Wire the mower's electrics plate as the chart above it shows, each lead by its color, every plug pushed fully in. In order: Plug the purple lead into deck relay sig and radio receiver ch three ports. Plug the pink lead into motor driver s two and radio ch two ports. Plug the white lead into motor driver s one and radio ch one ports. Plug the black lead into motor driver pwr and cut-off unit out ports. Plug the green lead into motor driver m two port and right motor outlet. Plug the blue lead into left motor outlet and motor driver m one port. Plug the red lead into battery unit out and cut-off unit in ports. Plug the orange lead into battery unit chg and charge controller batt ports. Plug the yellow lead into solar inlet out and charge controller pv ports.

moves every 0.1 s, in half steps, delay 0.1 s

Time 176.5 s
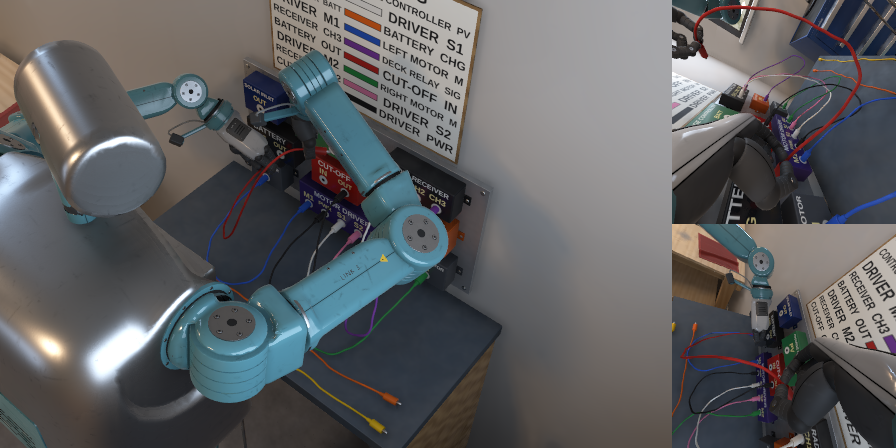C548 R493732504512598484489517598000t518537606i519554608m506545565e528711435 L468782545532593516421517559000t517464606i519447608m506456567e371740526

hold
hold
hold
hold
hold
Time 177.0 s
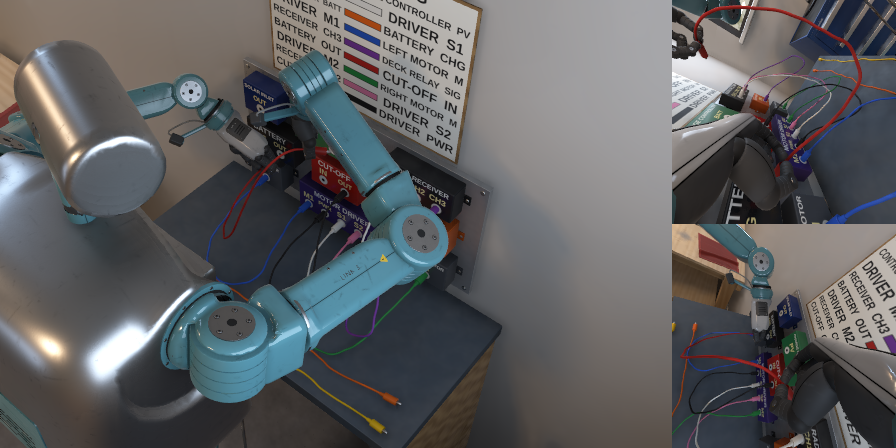C548 R493732504512598484489517598000t518537606i519554608m506545565e528711435 L468782545532593516421517559000t517464606i519447608m506456567e371740526

hold
hold
hold
R499508504504492501500
R499518510510484503500e511514485
R499530516518476503500
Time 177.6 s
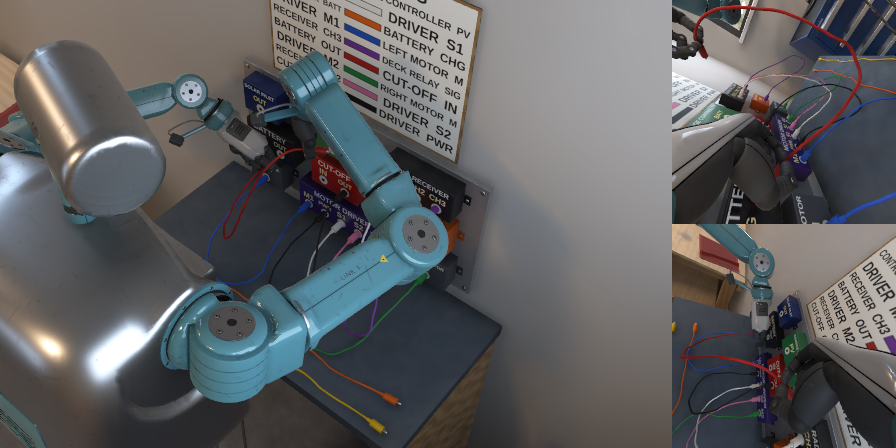C548 R493733505512598485487516598000t518537606i519554608m506545565e528712434 L468782545532593516421517559000t517464606i519447608m506456567e371740526

R497542522524466505500
R497548524528460504500
R498550527530458505500
R498548527530458505500
R499546525527460506500
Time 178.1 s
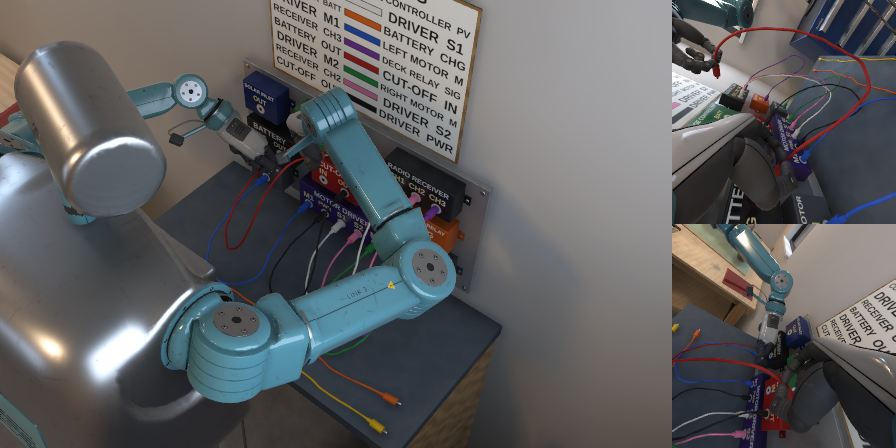C548 R492744511509599510457495590000t518537606i519554608m506545565e531723427 L468782545532593516421517559000t517464606i519447608m506456567e371740526

R497546524527462506500
R499548525528462504500
R499548523526460504500
R499544523526462504500
R500536521524468503500
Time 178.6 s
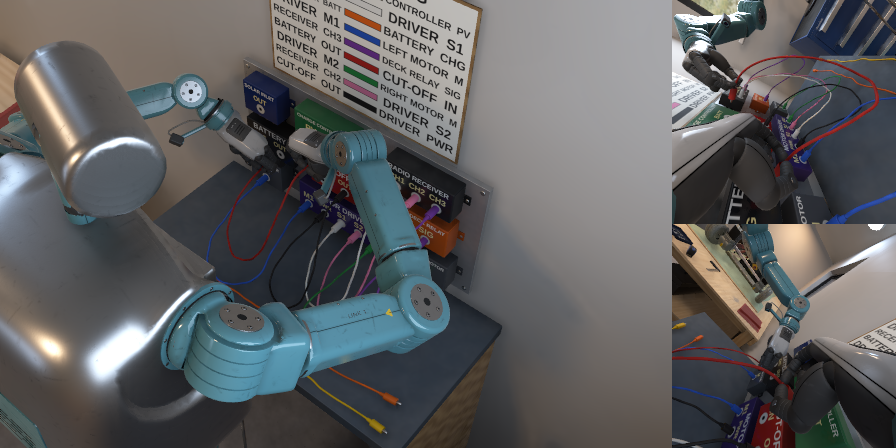C548 R491756519495594535429472564000t518537606i519554608m506545565e529735422 L468782545532593516421517559000t517464606i519447608m506456567e371740526

R497528516518476502500
R500516508510486501500
R499508504
hold
hold
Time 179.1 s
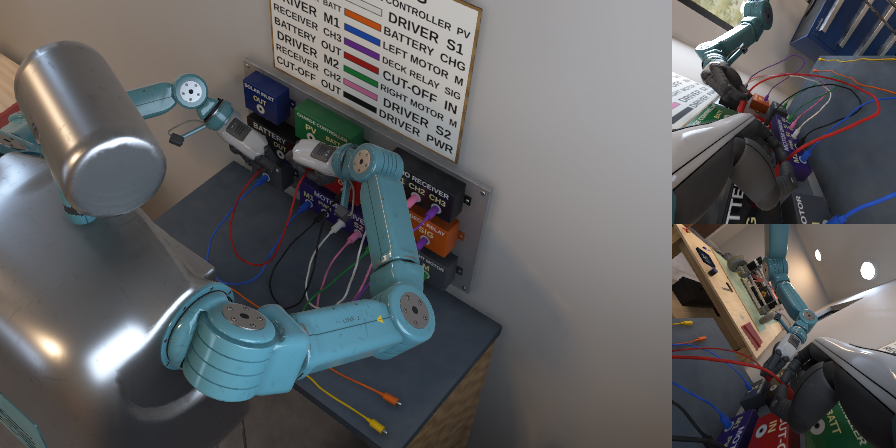C548 R490762523485588545419463546000t518537606i519554608m506545565e525740423 L468782545532593516421517559000t517464606i519447608m506456567e371740526

hold
hold
L501498503
L505498504497500501500
L508496507495498503500
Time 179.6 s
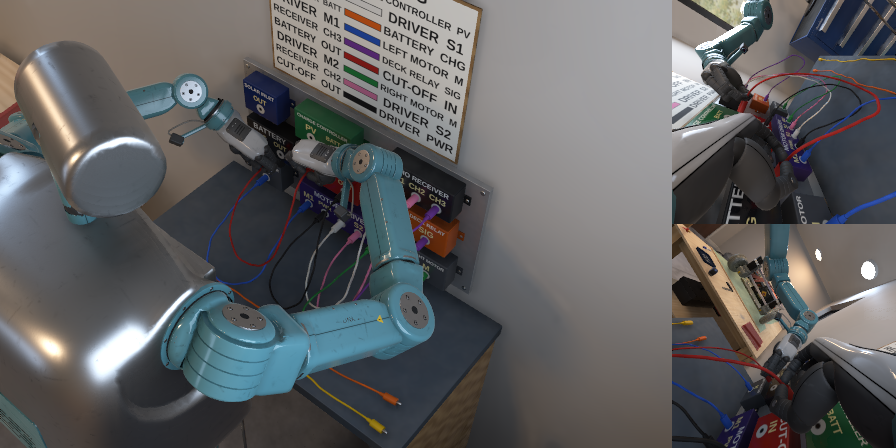C548 R490762523485588545419463546000t518537606i519554608m506545565e525740423 L468782545532593516421517559000t517464606i519447608m506456567e371740526

L510498507495498503500
L508498509
L506500508499500502500
L506500508
R500500500500498500500 L505500510
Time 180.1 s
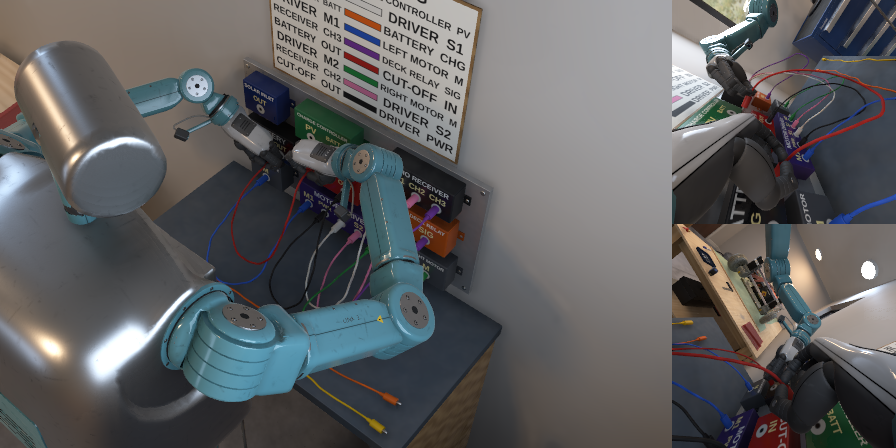C548 R490762523486588545419463546000t518537606i519554608m506545565e525740423 L470781547531594513421518558000t517464606i519447608m506456567e374739527

L505498510
L505498510
hold
Li501503498
Lt500496499i501504498
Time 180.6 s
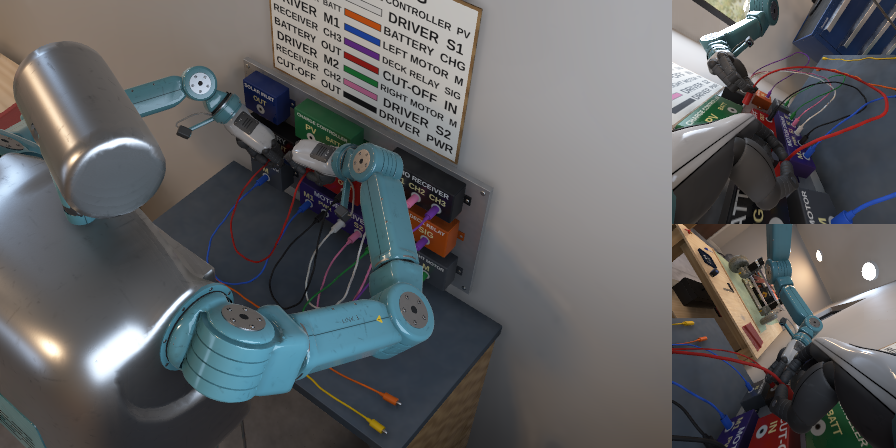C548 R490762523485588545419463545000t518537606i519554608m506545565e525740423 L471781548530594513421517558000t518464606i519447608m506456567e376739527

Lm500500499
Lt500496498m500500498
hold
L505500506503500499500
L506502506506498495500m500499499
L508502509506496494500
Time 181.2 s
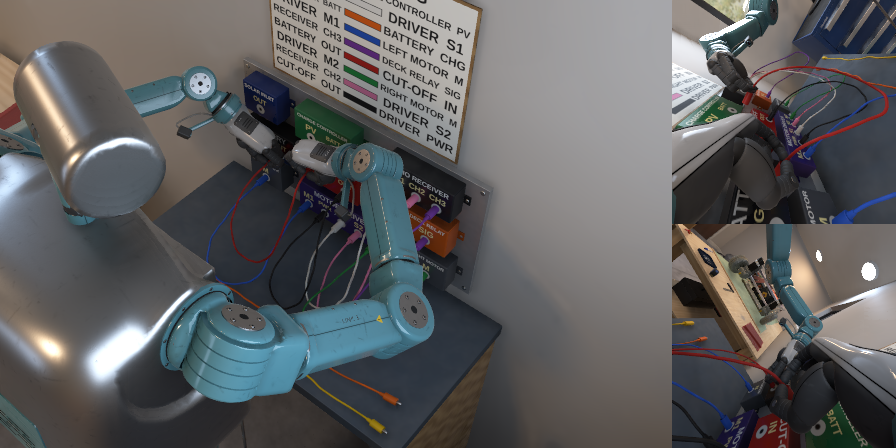C548 R490762523485588545419463545000t518537606i519554608m506545565e525740423 L471781548531594514421517558000t518464606i519447608m506456565e376739527

L508500515506496494500
L509500519506498495500
L512500523
L511500520
L510498522
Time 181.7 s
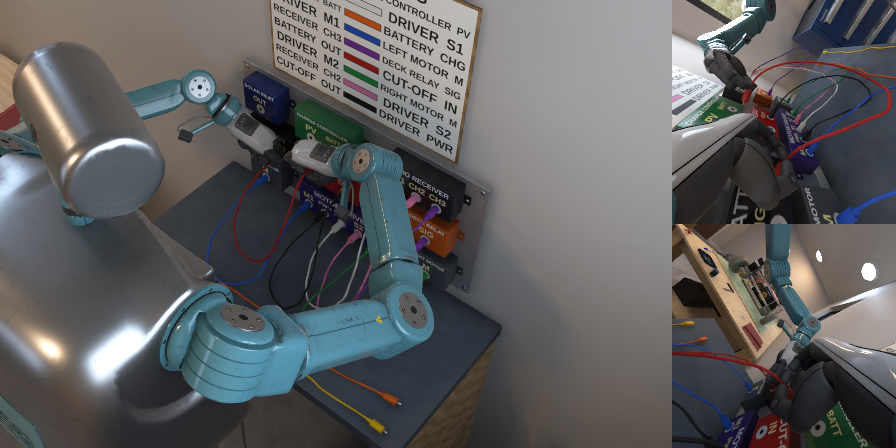C548 R490762522485588545419463545000t518537606i519554608m506545565e525740423 L472782549533593517421518558000t519464606i520447608m506455565e376740526

L509498519
L507498513
L506498508
L505498506
hold
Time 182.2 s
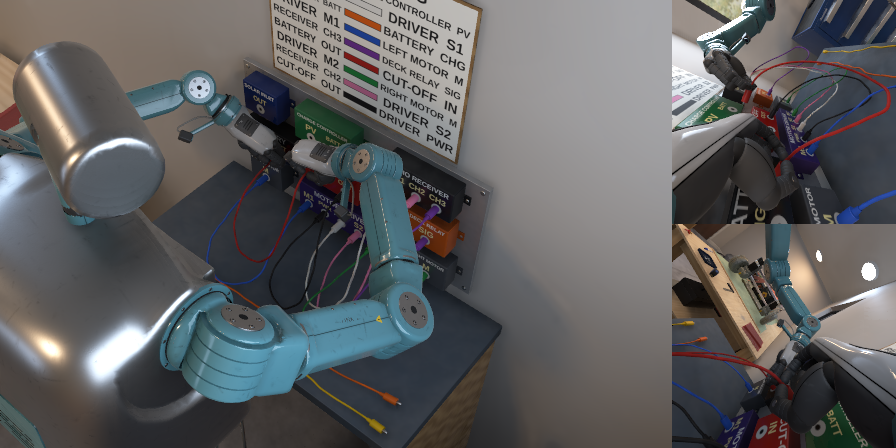C548 R490762523485588545419463545000t518537606i519554608m506545565e525740423 L472782549534592518421518558000t519464606i520447608m506455565e376740526

L505500506
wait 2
R496520501497506495500 Li500503498
R487542500493512489500 Lt499500500i499497500m500501503
R481570500489520482500 L503496505t499505502i498491500m500500506
R477584506488524477500t500503499i500497499 L503492503t499506501i498489500m500501508
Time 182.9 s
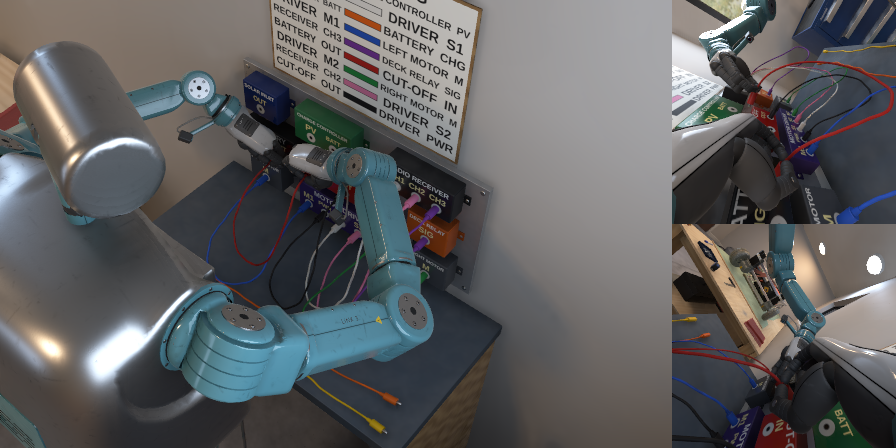C548 R489767522491590544420467550000t518537606i519554608m506545565e525741423 L472782549534592518420518558000t518464606i519447608m506455565e375740526

R490570514489520480500m500500501 L499482497t499507501i498489501
R504546520493514487500 L490472491t498505500m500501504
R509522519 L484462485497502497500i500498500m500500502
R507508513 L480454483490504491500t500500499
R508500509t500502499i500498499 L482448490484508483500
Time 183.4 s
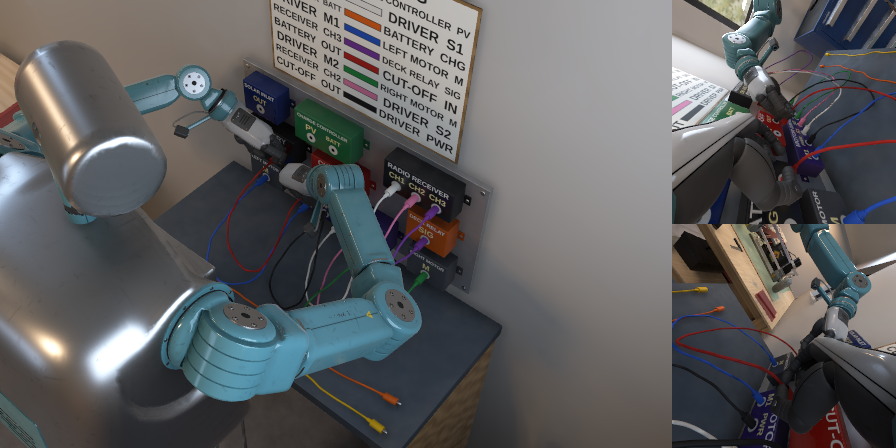C548 R488782526509593537425482563000t518537606i519554608m506545565e520743426 L471776547535592518421519558011t517472607i517435608m506457574e372739527

R505500506m500499502 L485446495478510476500
R503500503 L487444500475512473500
R503500503 L489444503475514473500
L491452501478512476500
R501500503 L493464502483508482500
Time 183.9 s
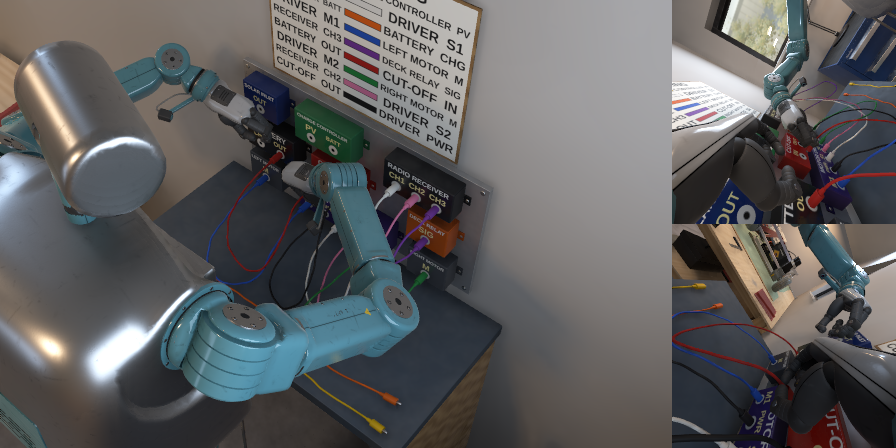C548 R489782527509592537425482563000t518537606i519554608m506543567e520743427 L467761545554584497433546559010t517471606i518435608m506456574e368739526

L497478503489506488500
hold
R502500501 L500498500
L499500497498500499500
hold
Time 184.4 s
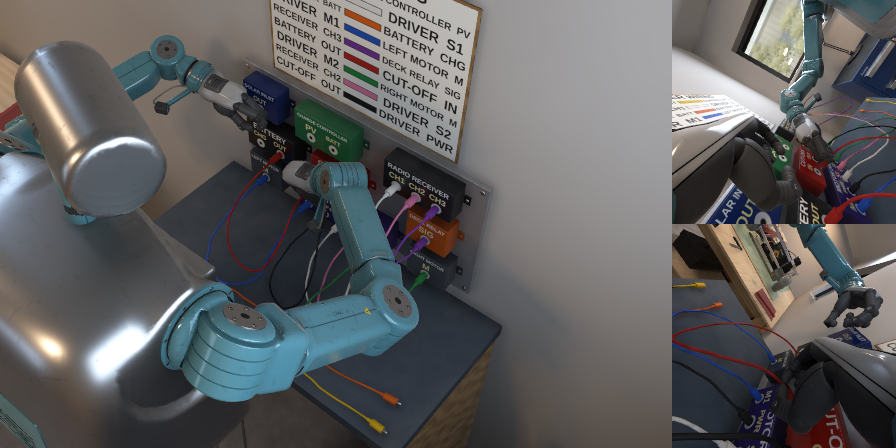C548 R490782528509592537425482563000t518537606i519554608m506543567e520743427 L467755545562578487441557557010t517471606i518435608m506456574e370740526

L500500500500500500500
hold
hold
R501498503497500501500
R505496504495500503500
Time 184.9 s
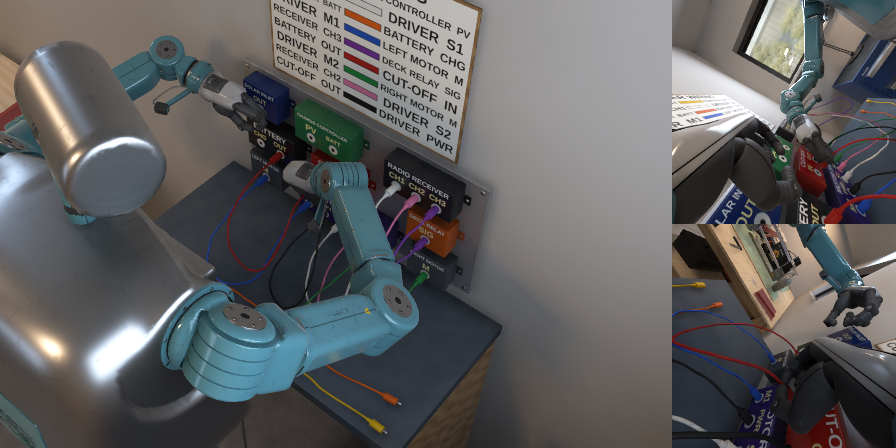C548 R490782528509592537425482563000t518537606i519554608m506543567e520743427 L467755545562577486441557557010t517471606i518435608m506456574e370740525

R508496507495498503500
R510496509497498503500
R508498509497500503500
R506500506
R506500506
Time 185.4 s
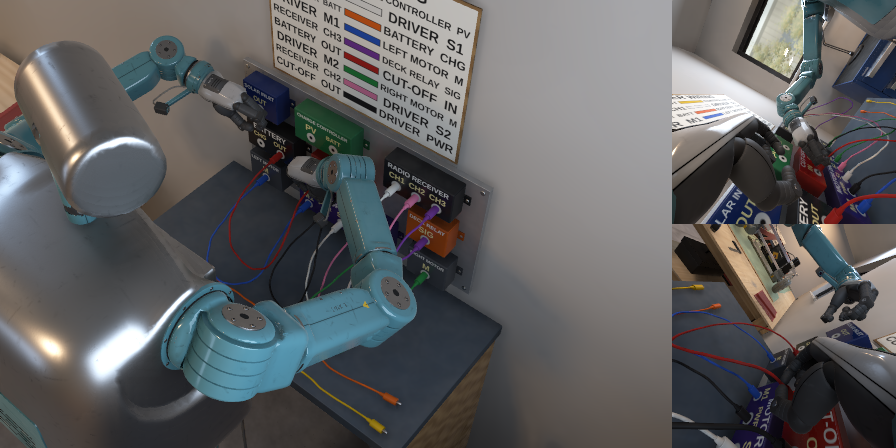C548 R491781529507594533425483563000t518537606i519554608m506543567e519741430 L467755545562578486441557557010t517471606i518435608m506456574e370740525

R508498507
R510498509
hold
R512500508
Rt499503499i500497499
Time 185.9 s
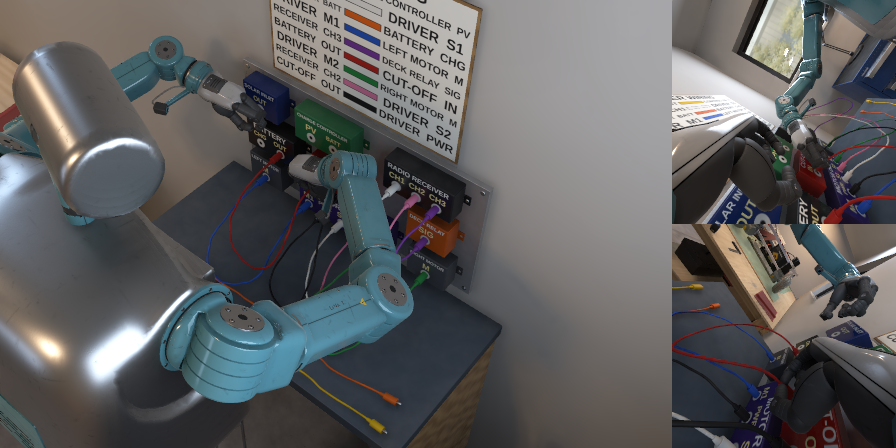C548 R492781530506594533424483563000t519536606i519554608m506543567e518740431 L466755545562577487441557557010t517471606i518435608m506456574e370740525

Rm500501500
Rt500504498i501496498m500501499
Rm500501498
hold
R510496503t499504499
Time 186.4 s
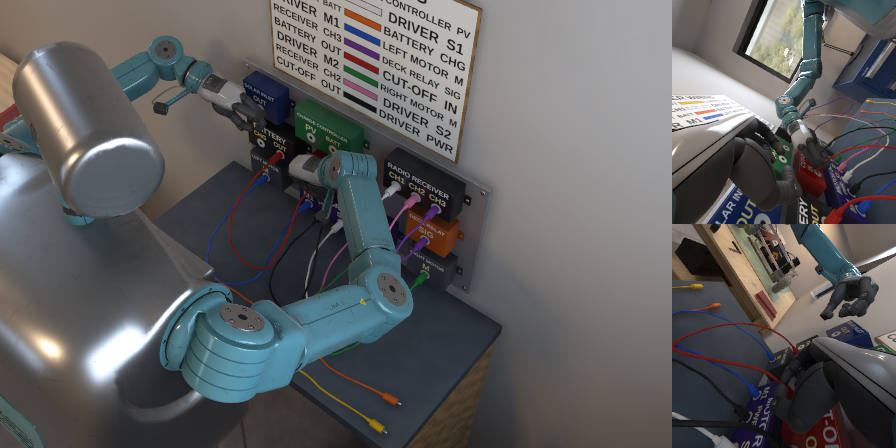C548 R492782530506594533424483563000t519537606i519554608m506544566e518740431 L466755545562577487441557557010t517471606i518435608m506456574e370740525

R504496499
R499500496
R495502490
R493502487i500497498m500500499
R496502486t500502499i500498499m500500501
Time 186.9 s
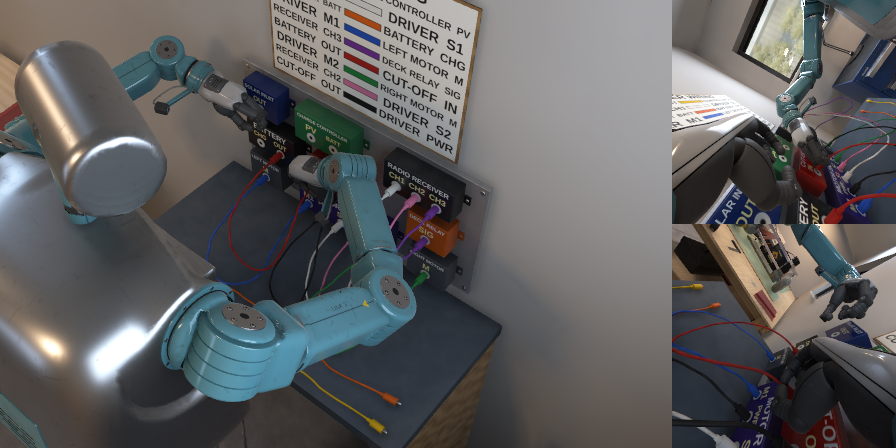C548 R492781529507594533425483564000t518537606i519554608m506545565e519741429 L467755545562578486441557557010t517471606i518435608m506456574e370740525

R499502491 L500500500
R499502496m500499502
Rm500499502
hold
hold
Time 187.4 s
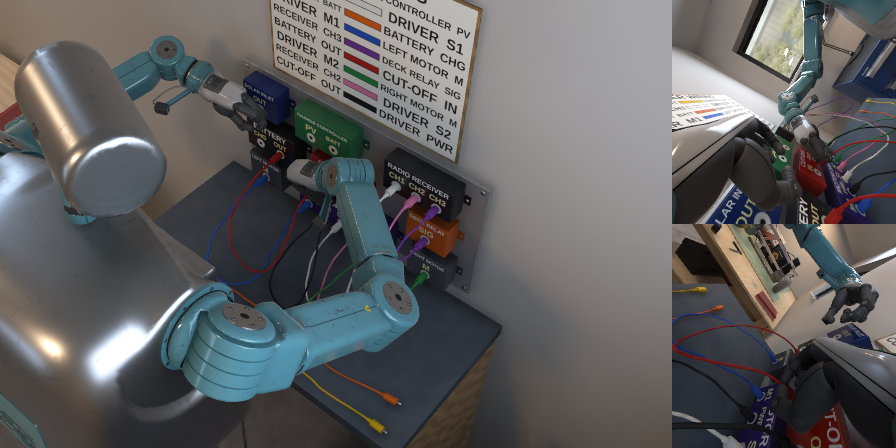C548 R491782527507594533425483564000t518537606i519554608m506543567e520742428 L467755545562578486441557557010t517471606i518435608m506456574e370740525

hold
R501500504491504508500
R501500509486508512500
R503498511486510512500
R503498511491508508500
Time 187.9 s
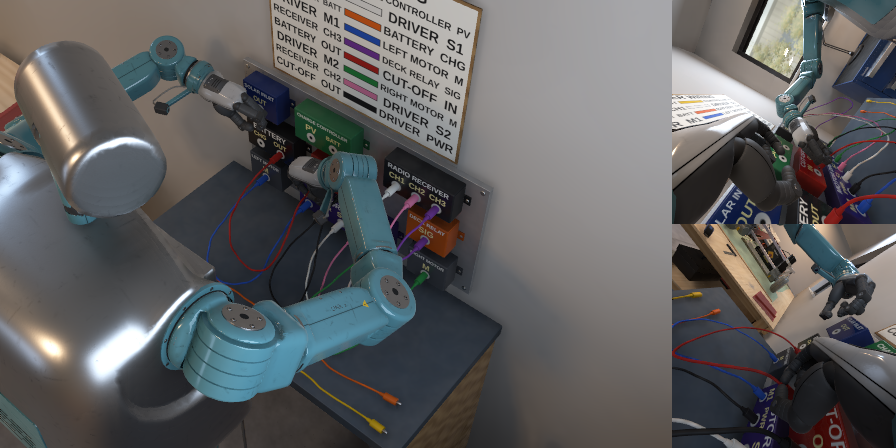C548 R491782528502596527428483567000t518537606i519554608m506543567e519741430 L467755545562578486441557557010t517471606i518435608m506456574e370740525

R508498509494504505500
R510500509
R508500509500500500500
R508500507
hold
